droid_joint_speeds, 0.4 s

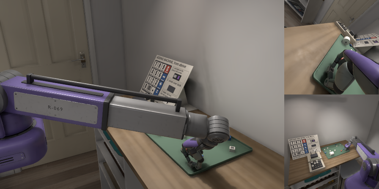R joints 32 80 208 33 -98 -127, 623 -250 12, 9 0 -100, -3 100 0, 1, tips 18 32 104, 19 61 104, 6 34 82, -8 30 74, -18 31 66. Torso joints 695. Base. Camera 163 -818 558, 40 85 -34, 90 -44 -4

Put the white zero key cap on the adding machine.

[-0.06, 0.09, -0.048, 0.03, -0.06, 0.12, 1.00, 0.000, 0.003, 0.000, 0.000, -0.003, -0.001, 0.003, -0.003, -0.013, 0.001, -0.004, -0.012, 0.002, 0.001, -0.014, 0.000, 0.000, 0.000, 0.000]
